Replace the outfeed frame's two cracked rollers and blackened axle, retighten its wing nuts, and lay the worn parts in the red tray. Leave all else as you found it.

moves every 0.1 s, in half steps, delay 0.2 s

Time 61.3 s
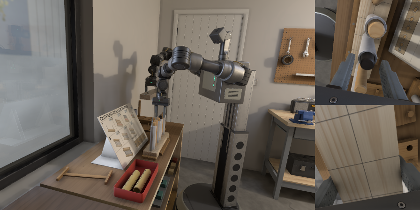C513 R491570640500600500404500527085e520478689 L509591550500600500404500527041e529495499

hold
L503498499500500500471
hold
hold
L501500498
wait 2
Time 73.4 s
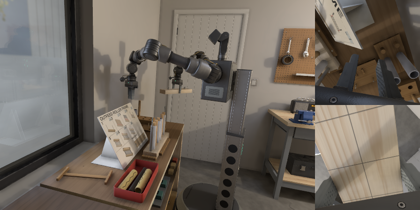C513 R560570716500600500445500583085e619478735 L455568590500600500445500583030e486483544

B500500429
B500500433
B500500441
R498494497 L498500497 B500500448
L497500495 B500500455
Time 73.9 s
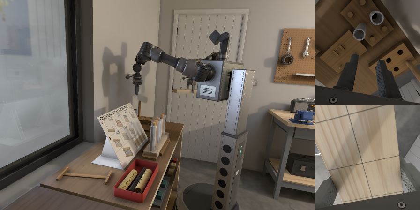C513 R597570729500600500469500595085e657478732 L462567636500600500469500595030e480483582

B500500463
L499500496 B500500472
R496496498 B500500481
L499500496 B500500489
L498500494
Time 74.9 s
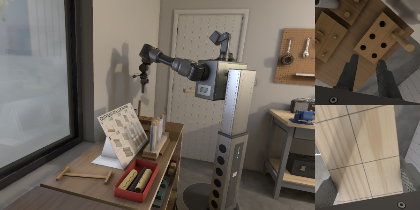C513 R618570732500600500484500599085e675478727 L471568660500600500484500599030e480483601

L496510514500484500500
L492518522500474500500
L490524529500466500500
L490528535500460500500
L491526536500460500500
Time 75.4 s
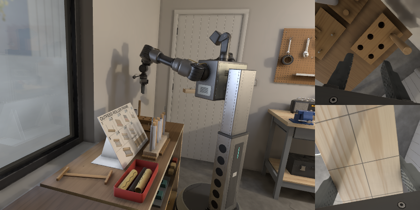C513 R618570732500600500484500599085e675478727 L470570663500600500471500596046e481487606

L490526535501462502500
L488526533501462502500
L488526533501460502500
L488526533500460500500
L490526535500462500500
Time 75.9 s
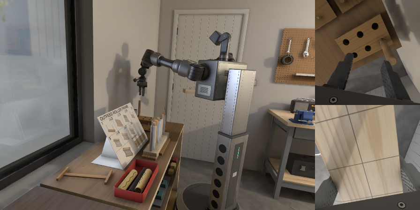C513 R618570732500600500484500599085e675478727 L467577672500600500440500580046e485494616

L490526535501462502500
L490526535501460502500
L488526533500462500500
L492520528500468500500
L494514521501476502500e531522534
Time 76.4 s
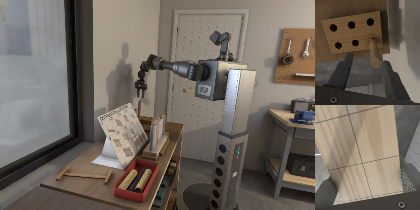C513 R618570732500600500484500599085e675478727 L464584681500600500417500555046e494503629

Le513508513
L498502501e503502503
L499500498500500500500e500500503
hold
L500498500
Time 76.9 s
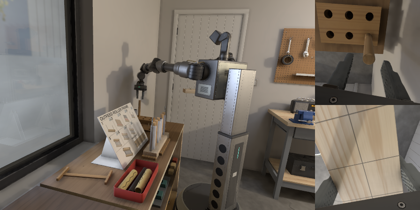C513 R618570732500600500484500599085e675478727 L463587684500600500410500543046e498506634

hold
L502502499
L500510497
L499520498
L498528501
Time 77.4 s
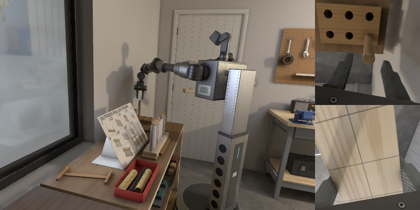C513 R618570732500600500484500599085e675478727 L463587684500600500410500543046e498507634

L500530503
L500524503
L497514500
L499506498
hold
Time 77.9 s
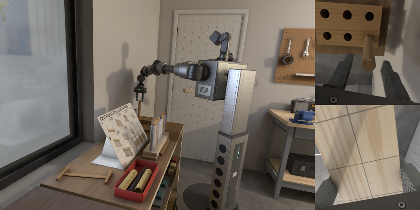C513 R618570732500600500484500599085e675478727 L463593685500600500410500543046e500511636

hold
hold
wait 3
L500500500
hold
hold
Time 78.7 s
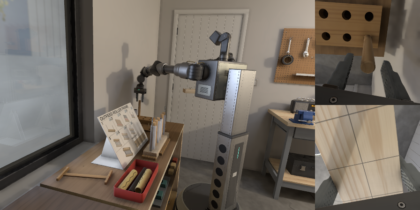C513 R618570732500600500484500599085e675478727 L463594685500600500410500543046e500512636

L502498499
hold
L500498497500500500465
hold
hold
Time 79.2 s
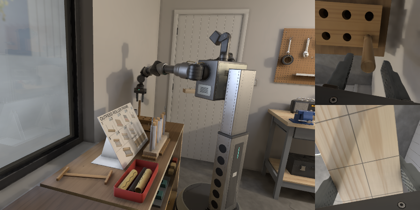C513 R618570732500600500484500599085e675478727 L463594685500600500410500543046e500512636

L500500500
hold
hold
L500494500
L500484500
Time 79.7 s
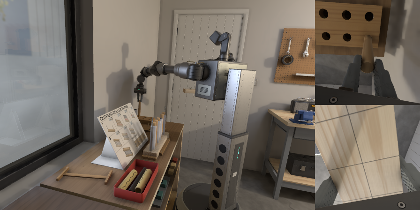C513 R618570732500600500484500599085e675478727 L463594685500600500410500543021e500512636

L502464499
L502440496
L518432490e476438471
L546440483e455430446
L574464473e445436431
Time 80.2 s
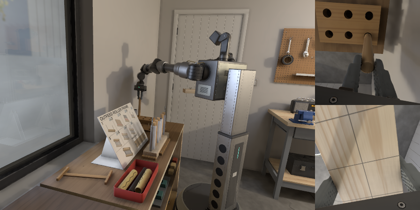C513 R618570732500600500484500599085e675478727 L464584685500600500410500543021e498504634

L591488469e454452435
L598506465e468466449
L601514465e478482464
L597514466e483492473
L588514471
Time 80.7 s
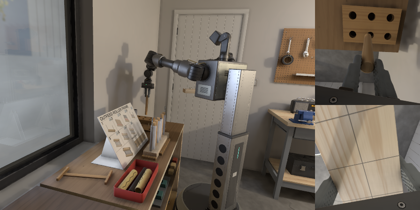C513 R618570732500600500484500599085e675479727 L485581678499600500410499543021e488492619

L570510475
L547508482
L525504490
L510502497
hold
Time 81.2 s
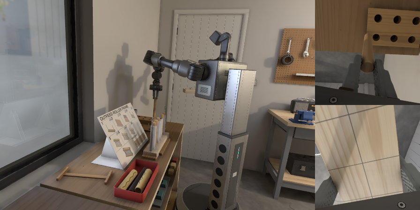C513 R618570732500600500484500599085e675478727 L501583673500600500410500543021e486493617

L502500499
hold
hold
B500500507
B500500519
L497500497 B500500534
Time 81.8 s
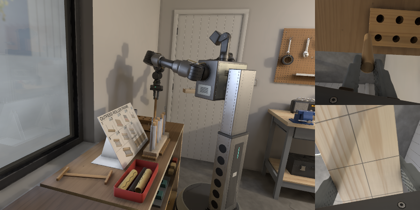C513 R617570732500600500483500599085e674478727 L501583672500600500409500543021e486493616

R495494497 B500500547
R494494495 L495500494 B500500558
R494494495 B500500567
L500498496 B500500573
L501498497 B500500576
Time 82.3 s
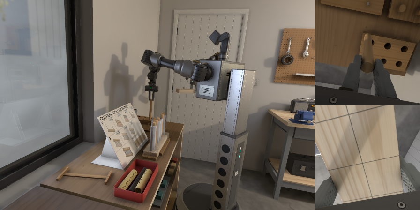C513 R591570728500600500466500594085e648478733 L487583648500600500403500526021e483493590

B500500575
B500500573
B500500567
R502496499 B500500560
B500500549
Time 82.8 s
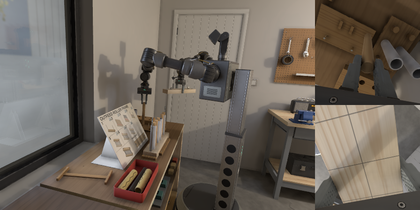C513 R554570713500600500442500581085e608478733 L476583608500600500400500499021e487493552

B500500536
R505496503 L503498504 B500500522
hold
L503498506
R504496502
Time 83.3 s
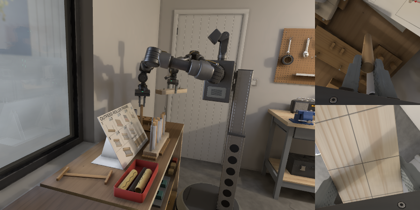C513 R540570704500600500433500574085e591478730 L474583590500600500401500487021e492493536

hold
R502496498
hold
hold
hold
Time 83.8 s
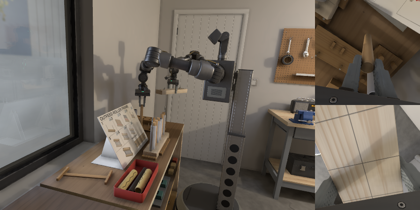C513 R541570704500600500433500574085e592479731 L475583591500600500401500487021e492493536

L502498500
L507492491500502500500
L514480482500504500500e506474481
L528464464500508500500e512452464
L542448451500512500500
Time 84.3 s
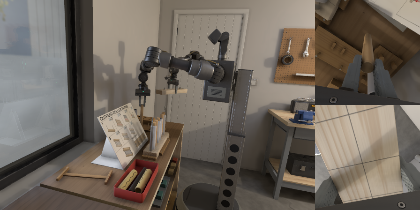C513 R541570705500600500433500574085e592479731 L476582590500600500401500489021e493491535

L553436439500516500500
L556430433500518500500e527442424
L558426428500518498500e537430425
L558428430500518498500e541438426
L560428430500518498500e543450422
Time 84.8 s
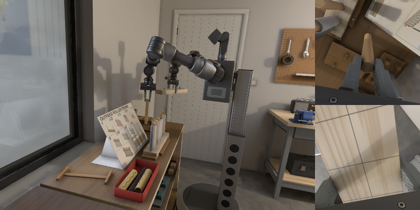C513 R541570704500600500433500574085e592479731 L488566575499600501400499502021e499477518

L560428430498518498500e549448425
L558428430498518498500e558442428
L558430430498520498500e560452426
L557442435500518500500e554472427
L549460440500518500500e544488434
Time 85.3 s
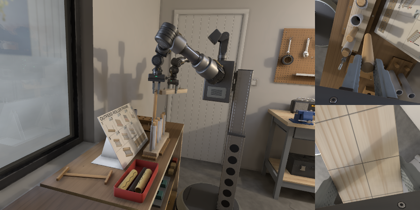C513 R541570704500600500433500574085e592479731 L502549558500600500402500518021e512464499

L531490460500512498500
L514514482500506498500
L503518496
hold
hold
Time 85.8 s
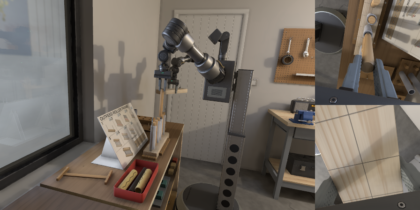C513 R541570704500600500433500574085e592478731 L509546550500600500404500526021e517464489

hold
hold
hold
hold
L498500500
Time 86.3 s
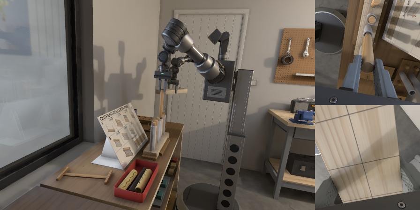C513 R541570704500600500433500574085e592478731 L509546550500600500404500526021e517464489

L500500498
L502500498
hold
hold
hold
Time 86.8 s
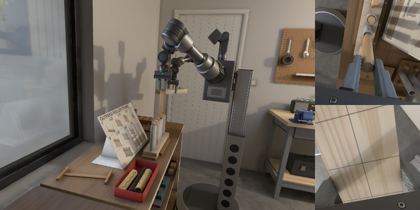C513 R541570704500600500433500574085e592478731 L509546550500600500403500526021e517464489

L500508500498502500500
L500516500
L500524500500500498500
L502528500
L500540500
L502554498
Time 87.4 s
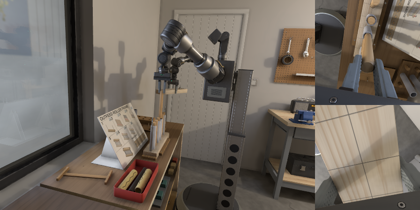C513 R541570704500600500433500574085e592478731 L509550550501600500404501527021e514466490

L502576498e471538514
L500590500
L500598500
L500596500
L502580498
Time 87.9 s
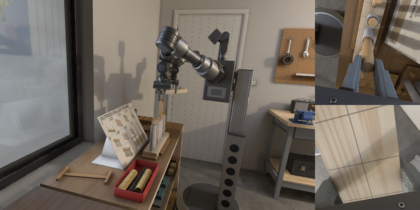C513 R541570704500600500433500574085e592478731 L509568550501600500404501527021e507477494

L502562498
L502542500
L502528500e492516513
L502514500
hold
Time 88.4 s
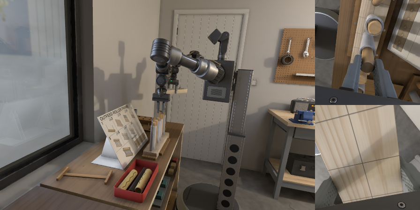C513 R541570704500600500433500574085e592478731 L509584550501600500404501527021e502487497

hold
hold
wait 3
L498500498
L498504498
L500508498
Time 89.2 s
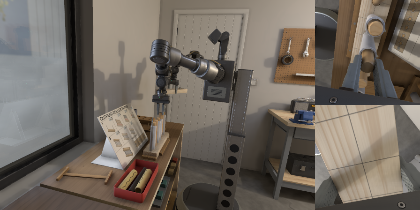C513 R541570704500600500433500574085e592478731 L509586550501600500404501527021e501487497

L502510500
L502510500e496516502
L502510500e496522500
L502512498e497524494
L500512498e498518498
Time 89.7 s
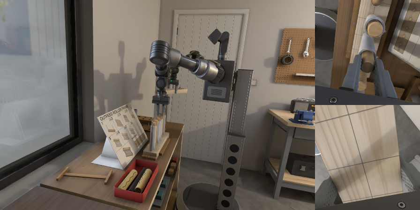C513 R541570704500600500433500574085e592478731 L509588550501600500404501527021e501491497

L500512498
L500510500
L502510500
L502508500
hold
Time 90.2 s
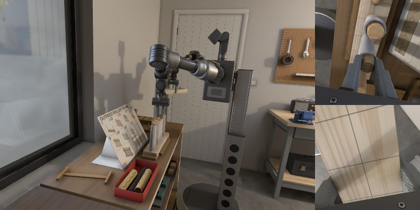C513 R541570704500600500433500574085e592478731 L509591550501600500404501527021e500494497

L502500498
hold
hold
L500500500
hold
